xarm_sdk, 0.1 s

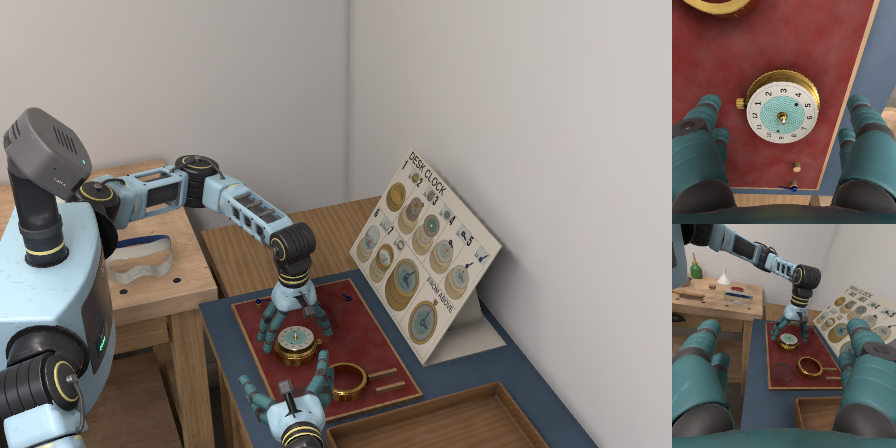R 428 -136 262, -13 99 -7, 97 14 22, 112, tips 19 -66 131, 19 66 131, -19 66 131, -19 -66 131. L 444 205 65, -1 -1 -100, -94 -33 1, 112, tips 19 66 131, 19 -66 131, -19 -65 131, -19 66 132. Base. Camera 438 -1214 1277, 5 83 -56, 100 -6 0
right.set_servo_cartesian([428.4, -135.8, 262.3, 107.6, -76.8, 170.2])
right.set_gripper_position(850)
right.move_thumb(18.6, -65.8, 131.2)
right.move_index(18.6, 65.7, 131.2)
right.move_middle(-18.6, 65.7, 131.2)
right.move_ring(-18.6, -65.7, 131.2)
left.set_servo_cartesian([443.6, 204.7, 64.7, 179.5, -0.3, -70.7])
left.set_gripper_position(850)
left.move_thumb(19.0, 66.0, 131.4)
left.move_index(18.6, -65.8, 131.3)
left.move_middle(-18.6, -65.5, 131.4)
left.move_ring(-18.6, 65.9, 131.6)
base.move(0.0, 0.0, 0.0)

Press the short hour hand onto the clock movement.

right.set_servo_cartesian([428.7, -135.8, 262.2, 107.7, -76.7, 170.1])
left.set_servo_cartesian([454.4, 221.9, 89.4, 179.6, 0.0, -68.9])
left.set_gripper_position(697)
left.move_thumb(19.0, 53.8, 130.5)
left.move_index(18.6, -53.8, 130.9)
left.move_middle(-18.6, -54.1, 130.6)
left.move_ring(-18.6, 54.5, 130.8)
base.move(-0.1, -0.1, 0.0)
